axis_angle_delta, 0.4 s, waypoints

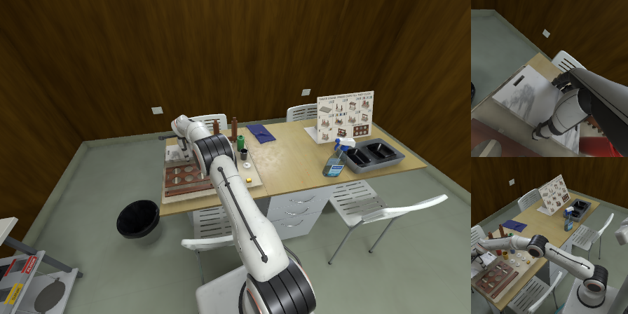R 905 55 43, -3 -1 -100, 99 -14 -3, 135, tips 23 -1 179, 30 156 173, 6 154 174, -18 152 172, -40 148 145. Base. Head -24 43. Camera 21 123 794, 66 -29 -69, -40 -91 0

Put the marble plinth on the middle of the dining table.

position: 0.4 0.0 2.2; rotation: -0.12 -0.99 -0.05 0.6; gripper: 12.0; thumb: 0.1 6.0 -0.4; index: -0.1 -3.4 0.7; middle: 0.0 -1.6 0.2; ring: 0.0 -0.9 0.2; little: 0.0 0.0 0.0
base: 0.0 0.0 0.0
head: -0.1 0.0
